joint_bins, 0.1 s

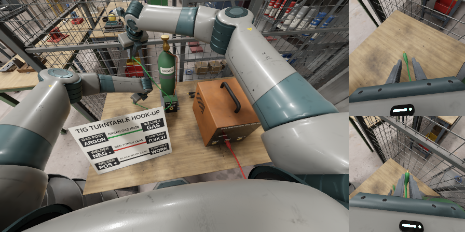R joints 98 5 -95 67 78 -57 -143, 825 123 356, 52 32 -79, 52 -85 -1, 15. L joints 83 14 -117 76 56 -76 -58, 756 169 60, 40 40 -82, 70 -71 0, 35. Torso joints 814. Base. Head -9 55. Camera 129 -11 707, 56 -9 -82, -16 -99 0

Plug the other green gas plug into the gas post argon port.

128 128 128 128 128 128 128 1 125 127 128 122 127 131 127 71 128 128 128 128 128 128
